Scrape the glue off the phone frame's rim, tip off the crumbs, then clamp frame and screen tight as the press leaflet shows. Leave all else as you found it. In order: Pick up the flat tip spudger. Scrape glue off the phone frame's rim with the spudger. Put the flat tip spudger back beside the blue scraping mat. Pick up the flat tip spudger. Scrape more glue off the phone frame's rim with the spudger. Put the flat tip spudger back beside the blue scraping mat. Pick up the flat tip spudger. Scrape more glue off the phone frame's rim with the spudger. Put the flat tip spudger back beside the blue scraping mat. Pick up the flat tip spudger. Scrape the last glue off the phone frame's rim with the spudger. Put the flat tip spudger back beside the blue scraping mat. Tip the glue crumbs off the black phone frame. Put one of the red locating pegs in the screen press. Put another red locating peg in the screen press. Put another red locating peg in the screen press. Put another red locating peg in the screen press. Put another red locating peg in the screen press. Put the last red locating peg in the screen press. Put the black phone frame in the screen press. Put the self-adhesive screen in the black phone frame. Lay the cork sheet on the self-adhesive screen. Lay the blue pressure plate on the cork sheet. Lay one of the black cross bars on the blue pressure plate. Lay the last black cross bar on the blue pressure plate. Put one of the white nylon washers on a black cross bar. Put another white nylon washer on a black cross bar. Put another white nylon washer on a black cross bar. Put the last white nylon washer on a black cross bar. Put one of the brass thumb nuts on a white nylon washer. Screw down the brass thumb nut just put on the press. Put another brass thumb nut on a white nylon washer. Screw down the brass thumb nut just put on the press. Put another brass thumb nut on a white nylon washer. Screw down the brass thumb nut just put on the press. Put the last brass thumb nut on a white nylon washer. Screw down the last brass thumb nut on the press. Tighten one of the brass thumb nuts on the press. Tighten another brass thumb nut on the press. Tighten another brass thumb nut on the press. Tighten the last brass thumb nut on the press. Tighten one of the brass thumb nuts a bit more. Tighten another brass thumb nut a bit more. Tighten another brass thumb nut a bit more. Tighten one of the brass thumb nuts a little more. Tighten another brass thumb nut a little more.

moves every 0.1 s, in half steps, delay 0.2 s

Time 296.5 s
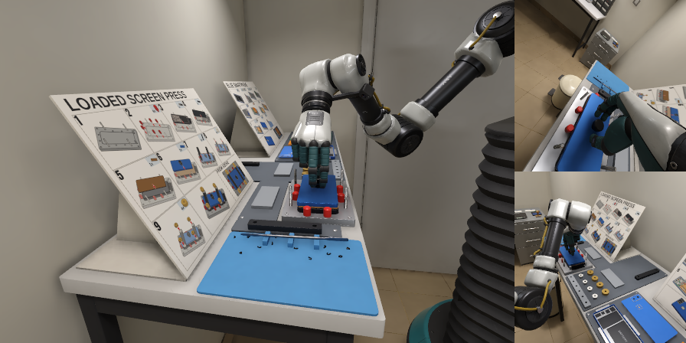C518 R529549381497600499472499404034t515523624i524572625m506572625r490542559l478541554e597540435

Rr500500502
Rl500500502
Rr500500502
Rr500500502
R501492499i500499500r500499502l501499501
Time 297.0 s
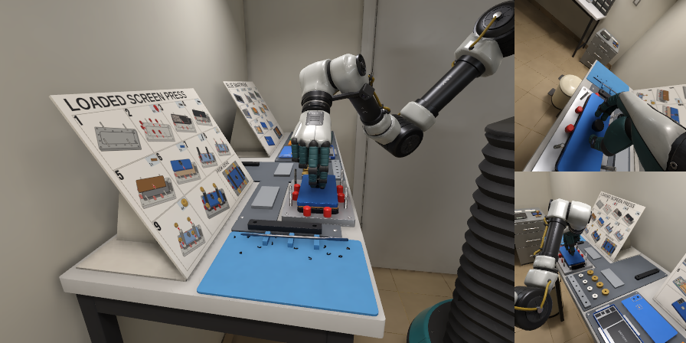C518 R529549381497600499472499404035t515522624i524572626m506572625r490541564l478540558e597540435

R499474493t500505499i500497499m500498499r500499501
R491458484t500504500i500496500m501496500r500499501
R471460459i500498500m500499500
R453476434501498499500t501509498i499495499m500496499r500500498l500501498
R443490417501496499500t500502500i500498500m500499500r499500500l500501500
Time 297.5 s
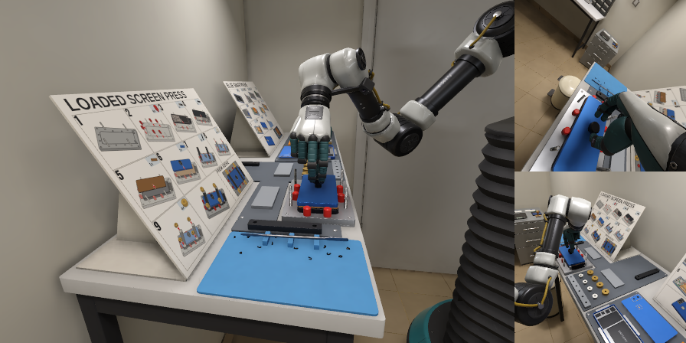C518 R528545380497600499472499404029t515525624i524569625m506570625r490540565l479539559e595538432

R441500415501494499500t500508498i500495499m500495499r500500499l500500499
R444508418500494500500t499498501i500501501m500501501r500500501l500500501
R449516427500494500500t499496501m500500501r500500501
R464526449500496500500i500503501l500500501
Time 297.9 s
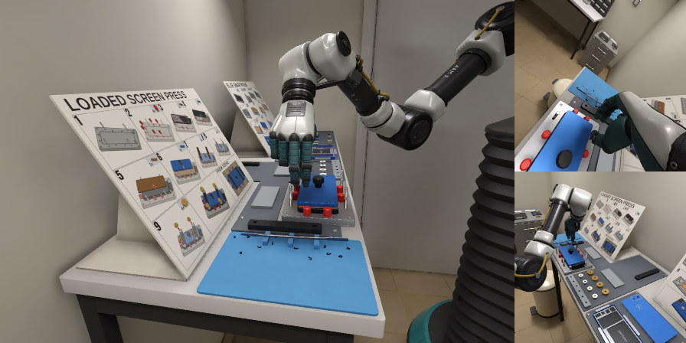C518 R517543365499600500474500403021t516530623i524565625m506567624r490540565l479540559e588528411

R477534472t500497501
R491530490
R497514497
R501502499
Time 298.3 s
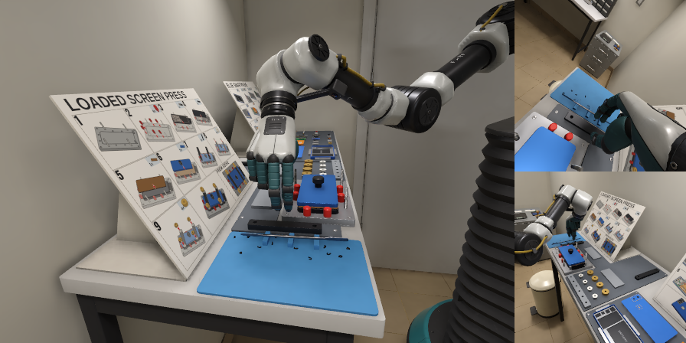C518 R508549353501600500477501403025t515527624i523567626m506567625r490540566l478539559e584517401

hold
hold
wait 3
R503518500
R504538499
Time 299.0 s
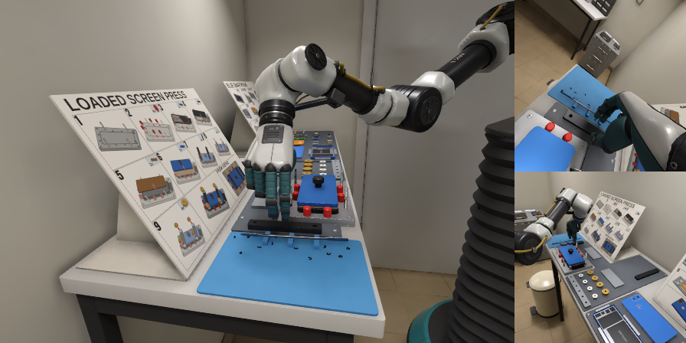C518 R507551353500600500477500403026t515526625i523567626m506567625r490540566l478539559e584517401

R504538499
R501520499
R503508500
Rt500499500
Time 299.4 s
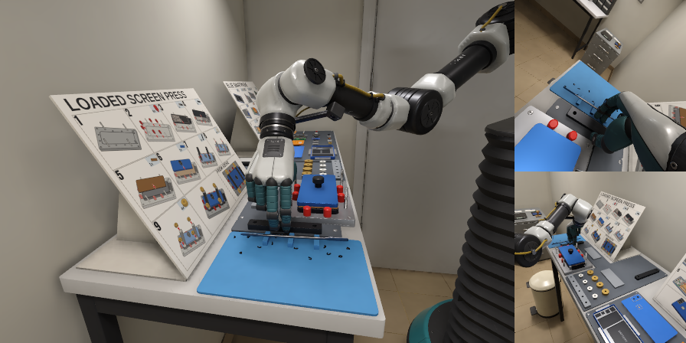C518 R508557353500600500477500403025t515527625i523567626m506567625r490540566l478539559e585519401

Rt500505500i500494500m500495500
hold
Rt500505500i500493500m500495500
Rt500506500m500495500
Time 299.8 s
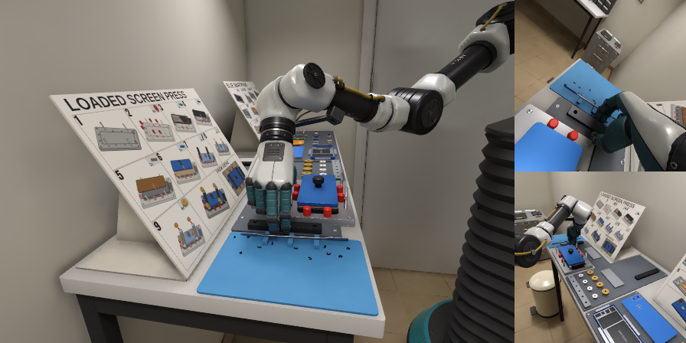C518 R507558353500600500477500403023t515528624i523566626m506566625r490540566l478539559e585519401

Rt501507498i500496499m500498499
Rt501514495i499494497m500496497r500500497l501500498
Rt502517494i499492497m500494497
Rt502517495m500493497r500500497l501500497
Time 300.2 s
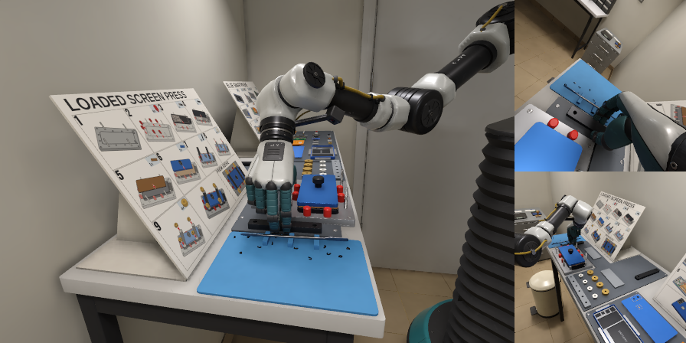C518 R507558353500600500477500403017t515529625i524561626m506561626r490540566l478539559e585519401

Rt502517495r500500497
Ri498492497l501500498
Rr500500497l500500498
hold
Rr500501497l500500498
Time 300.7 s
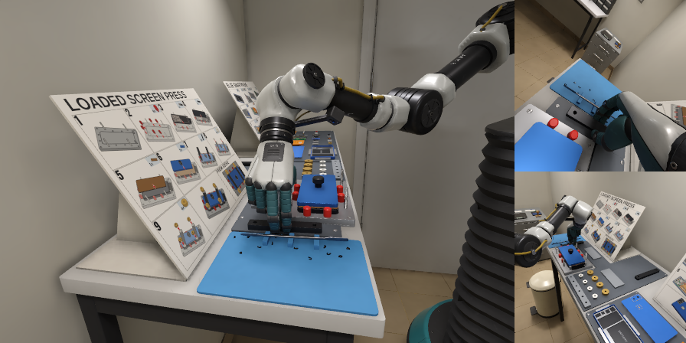C518 R507558353500600500477500403015t515531624i524561625m507562625r490540561l479539556e585519401

hold
R504486502r500501498l500501498
R506466500
R510438505
R516420512r500501499l500501499
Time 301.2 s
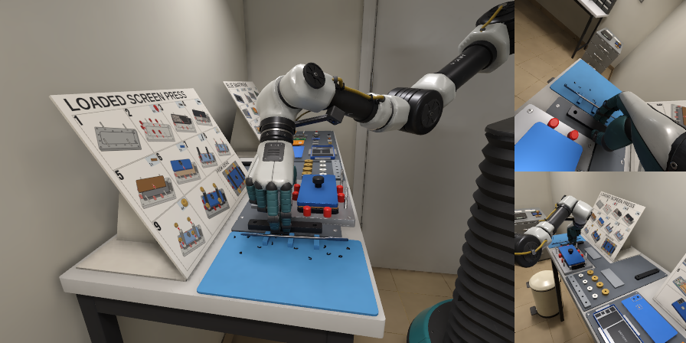C518 R508558353500600500477500403015t515531624i523561625m507562625r490541558l479540553e585519401

R531424525
R551444540
R560468551m499492497r499501499l500501499
R560486551
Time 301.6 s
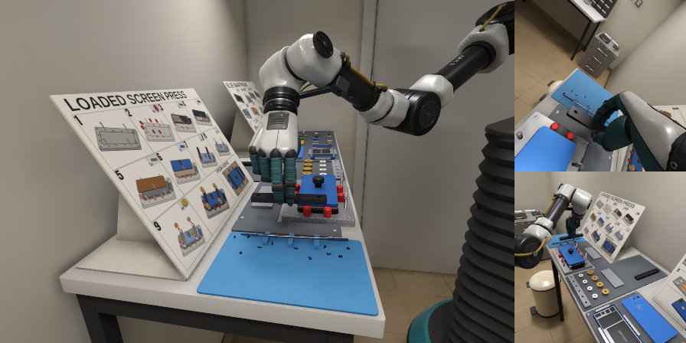C518 R511544355499600500477500403015t515531624i523561625m507562625r490542557l478541552e585520403

R552500542
R537512528
R523514517
R514508509
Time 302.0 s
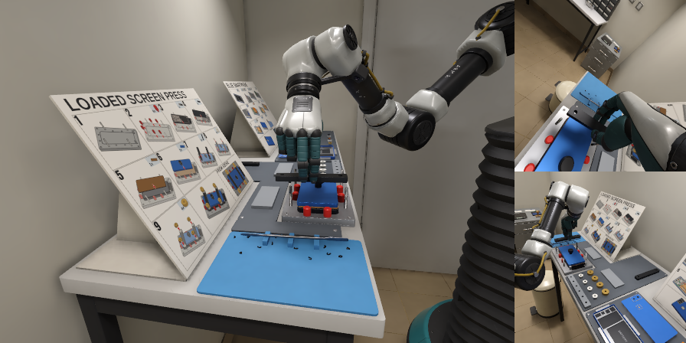C518 R522541365499600500477500403015t515531624i523561625m506561625r489543556l478542551e590531413

R507502505
hold
hold
hold
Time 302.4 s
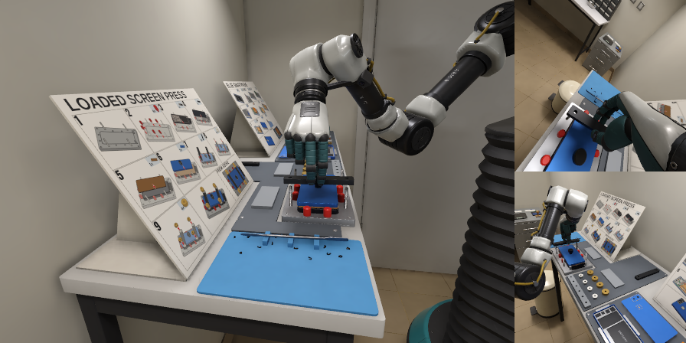C518 R525543368500600500477500403015t515531624i523561625m506561625r489543556l478542551e592534417

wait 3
R503496497
R504496496500498503500
R504500496
R504504499
R503506500
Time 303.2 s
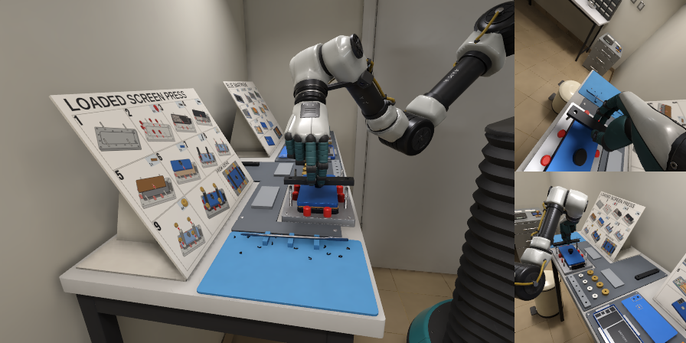C518 R525543368499600500478500403015t515531624i523561625m506561625r489543556l478542551e592534416

R501506499
R501506499
R503506500
R503506500
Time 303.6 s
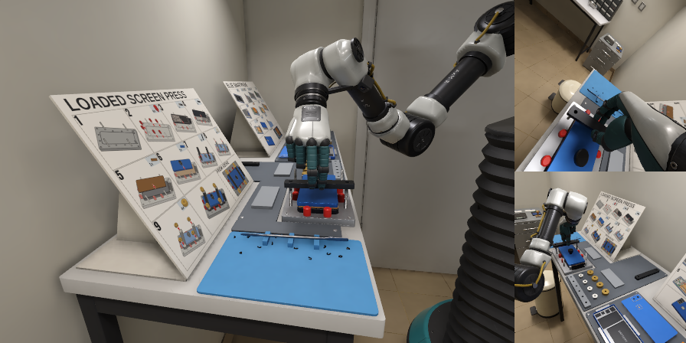C518 R525545368499600500478500402015t515531624i523561625m506562625r489543556l478542551e593535417

R503506500
R503506500
R503506500
R503506500
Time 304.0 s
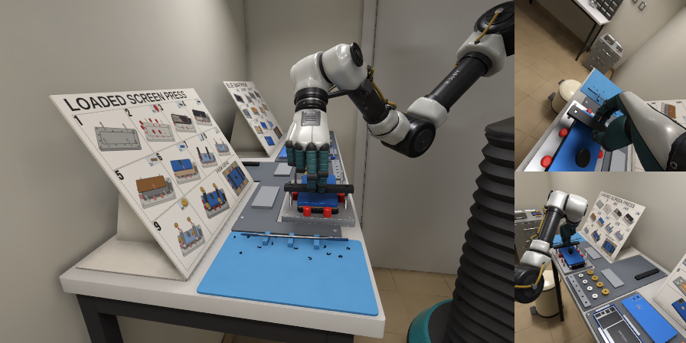C518 R525547368499600500478500402015t515531624i523561625m506561625r489543556l478542551e594536417

R503506500
R503504500t501508498i500496499m500496499
Rt500499500i500499500m500499500
Rt500498500i500502500m500502500
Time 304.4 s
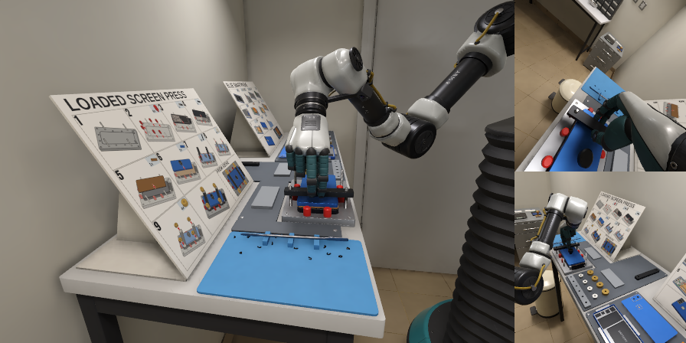C518 R525549368499600500478500402015t515531624i523561625m506561625r489543556l478542551e594537417

Rt500496500i499504500m500504500
hold
Ri500503500m500503500r500500501l500500501
Rr500500503l501498503
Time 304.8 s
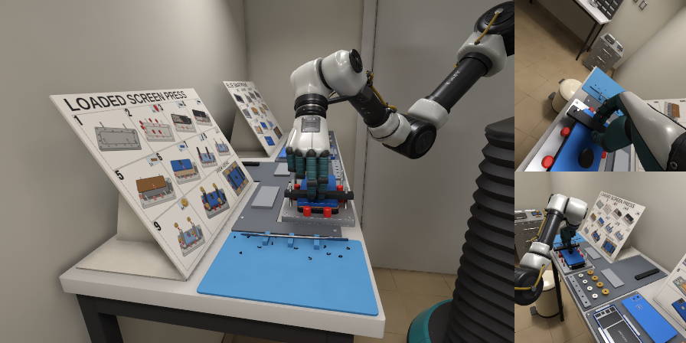C518 R525550368499600500478500402020t515529624i523564626m506564625r489543556l478542551e595537417

Rr500499504l501498506
Rr500498507l501499503
Rr500500504l501498503
Rr500501503l501499503
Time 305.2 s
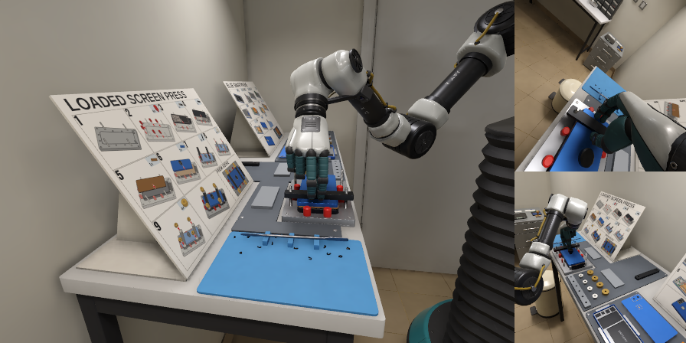C518 R525550368499600500478500402025t515527624i523567626m506567625r490542559l478540554e595537417

Rr500500502l501499503
Rr500500502
R501494499t500497500i500503500m500503500l500500501
R501478501r500499501l500500501
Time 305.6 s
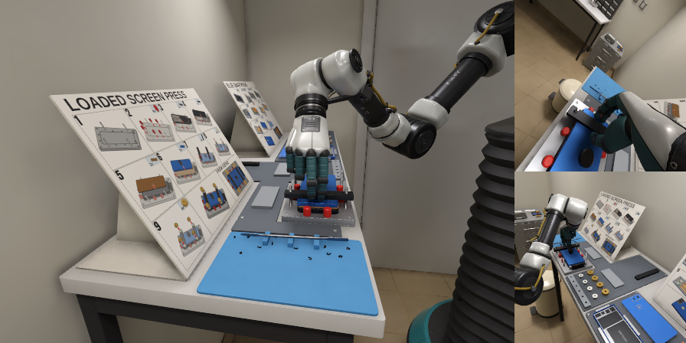C518 R525550368499600500478500402025t515527624i523567626m506567625r490541564l479539558e595537417

R500460508t500495500i500505500m500505500
R495458518t500489500i500511500m500511500r500499501
R492466527m500510500
R495478518
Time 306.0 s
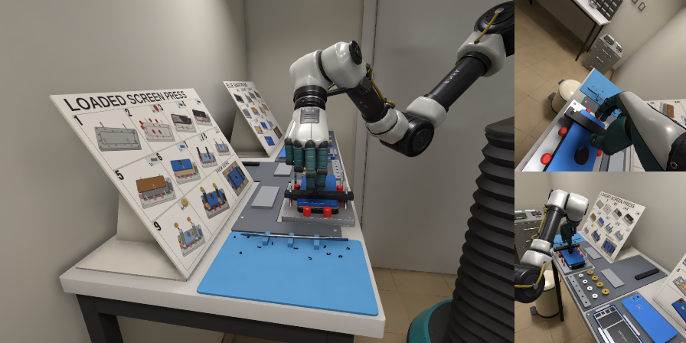C518 R525545369499600500478500402034t515522624i523571626m506571625r490540566l479539559e593535417

Rt500497500
hold
hold
hold
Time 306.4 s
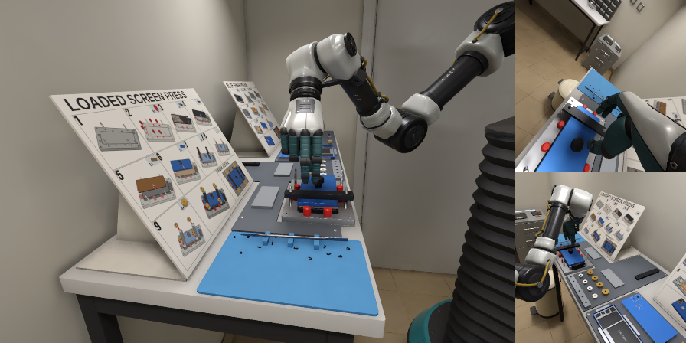C518 R524542372499600500478500402051t515514624i523580626m506580626r490540566l479539560e591533420

Rt500499500i500502500
Rt500494501i498508501m499489495
Rt500485501i495516501m499473480
Rt500479499i494521498m499467462
Rt500481498i494516497m500478458
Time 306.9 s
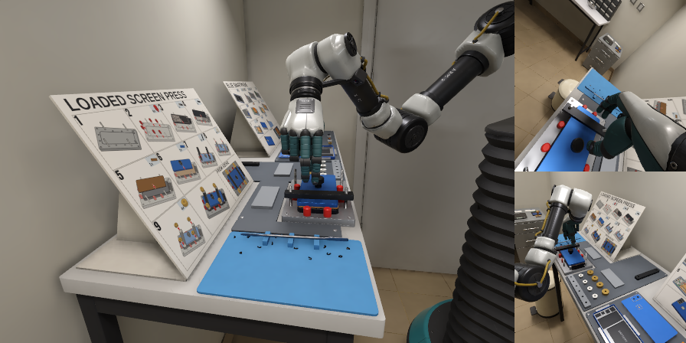C518 R524542372499600500478500402055t515509625i522586626m506573622r490540566l479539560e591533420

Ri498509498m500491472
Ri498503499m501497491
Rm501499496
hold
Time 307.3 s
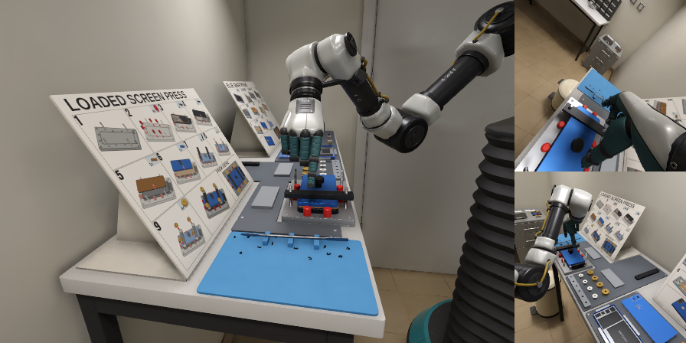C518 R524542372499600500478500402071t515489623i516606624m505544577r490540566l479539560e591533420

hold
R498496524501500507500t500504501i499498500m500500499
R491494549504500513500t500509502i500495501m500500499r500500499
R485494576505502520500t500508501r501500500
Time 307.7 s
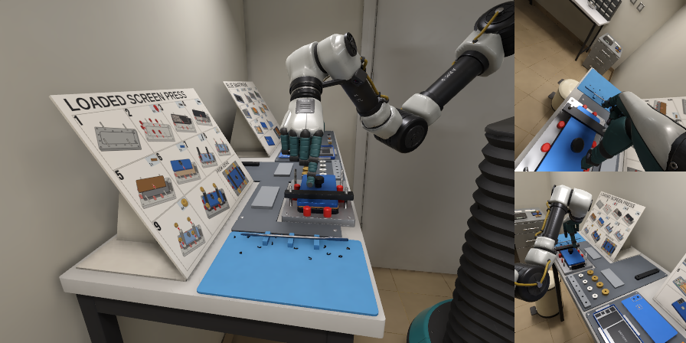C518 R523542372498600500478500402070t515488623i515603625m506543575r490540566l479539560e591533420

R484494588505502523500t500512500i500494499r501500500
R483494594506500524500t500511500i500496499r500500501
R483494597507500526500t500511500i500496499r499500500
R482494598506500527500t500512500i500492499
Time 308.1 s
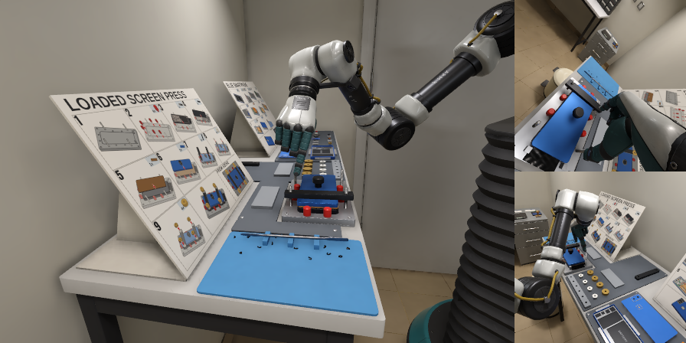C518 R519541389484599504477500403052t515501625i515592627m506543574r491540566l479539560e592534435

R480494597505500526500t500511500i500491500
R475494594505502523500t500510500i500490500
R465498592505502520500t500509500i500489500
R450500581504500513500t500508500i500489500
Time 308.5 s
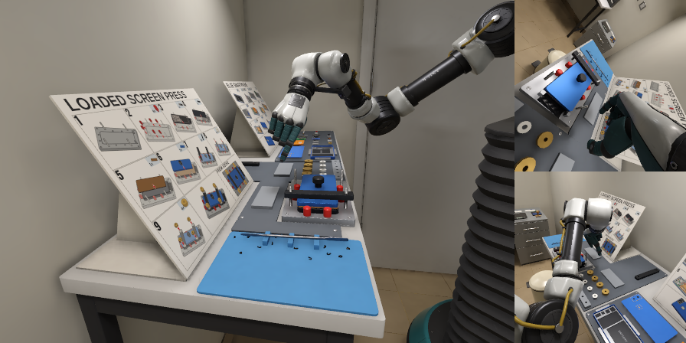C518 R514541410466594508477500403034t515515625i515583626m506543574r490540566l479539560e596529462

R435502574t500499499i500497499
R426504568t501507498i501492498m500500499r500500499l500500499
R424506568t501500500i500497500m500500501r501500500l501500500
R428508569t500507499i500491499m500500499r500500499l500500499
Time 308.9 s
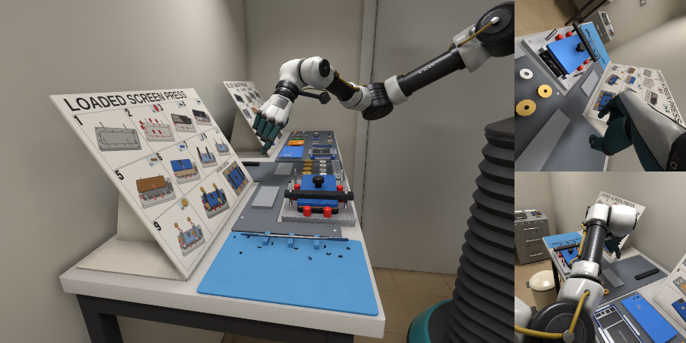C518 R502541427459591510477500403022t515521624i515573625m506543574r490540566l479539560e597519475

R436510572t501511498i501488497m500500497r500500497l501500497
R454520577t500501500i500499500m500501500r500500501l500500501
R473526577t500505500i500496500m500500499r500500499l500501500
R486524565t499494502i499507502m500500502r500500502l500500502
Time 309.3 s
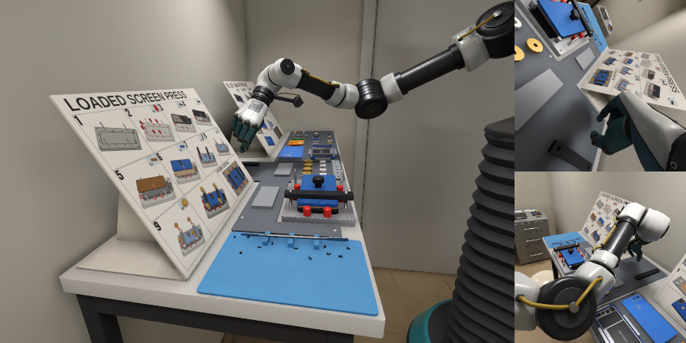C518 R487544442459591509477500403007t516530623i516561623m506543572r490540564l479539558e588516466

R494516546
R499508525
R501502513
hold
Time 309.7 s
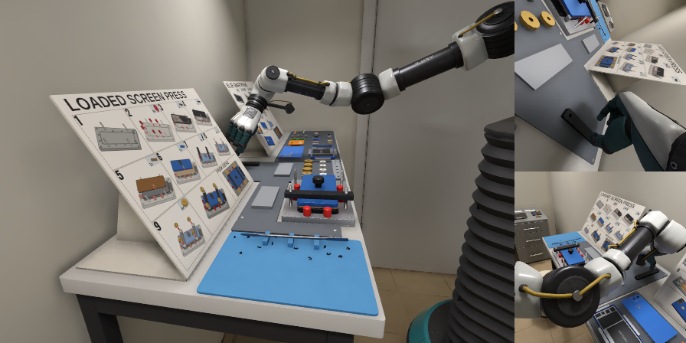C518 R484550454459591510477500403015t515526624i515567625m506543574r490540566l479539559e585512465

hold
hold
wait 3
R506518500
R507536502500502500500
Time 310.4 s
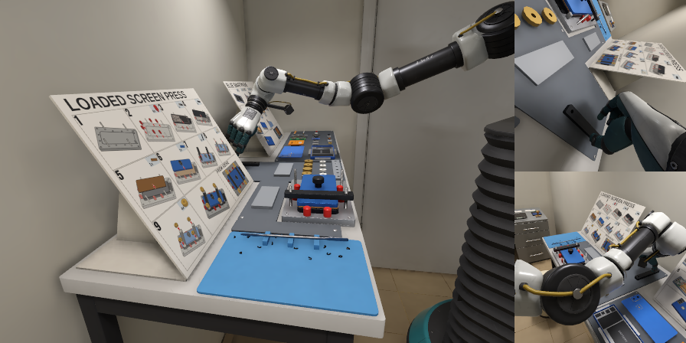C518 R483550455459591510477500403016t515525625i515568625m506543574r490540566l479539560e585511464

R507536502
R506520500
R506508497
hold
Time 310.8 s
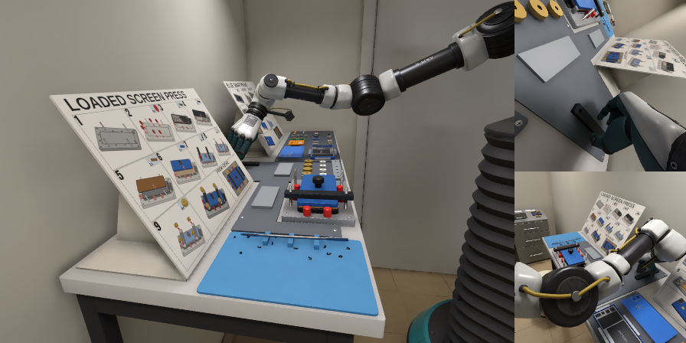C518 R484556456459591510476500403016t515525625i515568625m506543574r490540566l479539560e585513464

hold
Rt500506500i500495500
Ri500490500
Rt500506500i500495500
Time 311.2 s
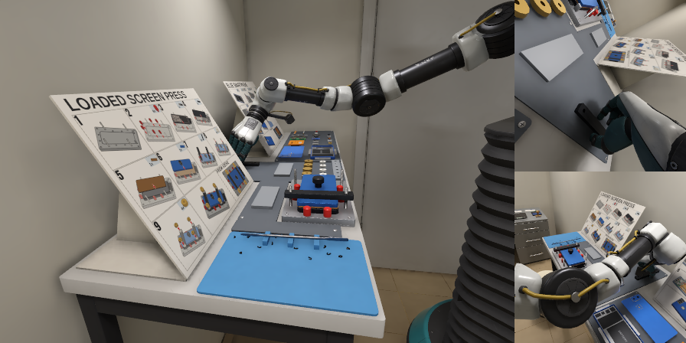C518 R484558456459591510476500403016t515525625i515568625m506543574r490540566l479539560e586513464

Rt500505500i500497500
Rt501504499i501496499
Rt501510497i502489497m500500498r500501498l500501498
Rt502516495i503483494m500500497r500500497l501500497
Rt502517495i503483494m500500497r500500497l501500497
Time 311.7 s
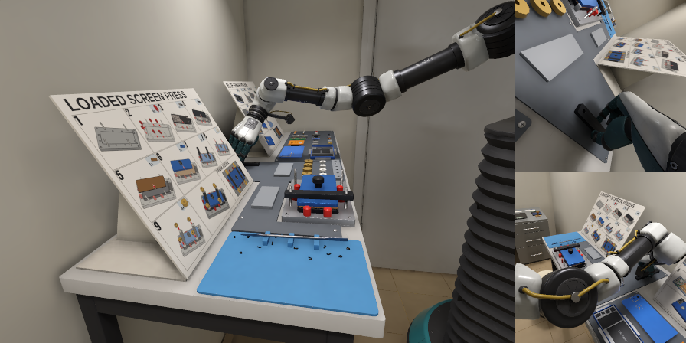C518 R484558456459591510476500403007t515531625i515563626m506543574r490540566l479539560e585513464

Ri503482494m500500497r500500497l501501497
Rt501517494m500500497r500500497l501500497
Rt502517494i502483494m500500497r500500497l500500498
Rm500500497r500500497l500500498
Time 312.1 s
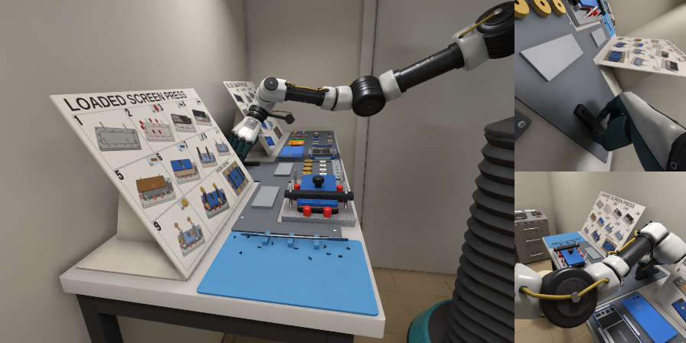C518 R484558456459591510476500403006t515531624i517561625m507544570r490540562l479539556e585513464

hold
Rm500500497r500501497l500501498
hold
hold
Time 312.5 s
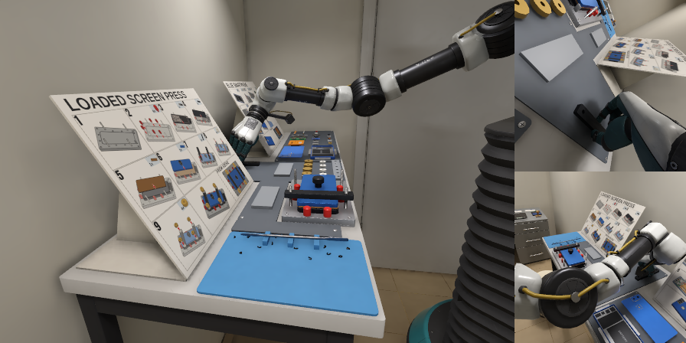C518 R484558456459591510476500403006t515532624i516561626m507544567r490540559l479540553e585513464

R505478490m500501498r499501499l500501499
R508456476
R515440454
R523436433t502512497i501488496r500502499l500501499
R537442419t502514496i501486495
